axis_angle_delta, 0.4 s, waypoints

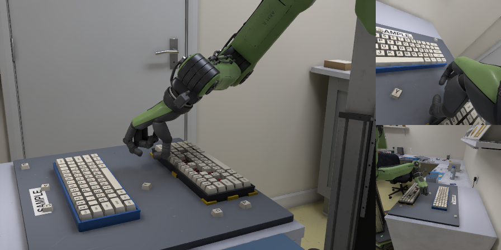R 355 -432 47, 0 -3 -100, 20 -98 3, 14, tips 17 26 107, 18 67 108, 6 43 74, -10 41 66. Base. Camera 1007 101 364, -80 -53 -28, -55 83 1

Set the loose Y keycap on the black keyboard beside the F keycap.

position: 0.2 0.1 0.0; rotation: -0.41 0.91 0.04 0.1; gripper: 1.4; thumb: 0.0 0.0 0.0; index: 0.0 0.0 0.1; middle: 0.0 0.0 0.0; ring: 0.0 0.0 0.0
base: 0.0 0.0 7.1
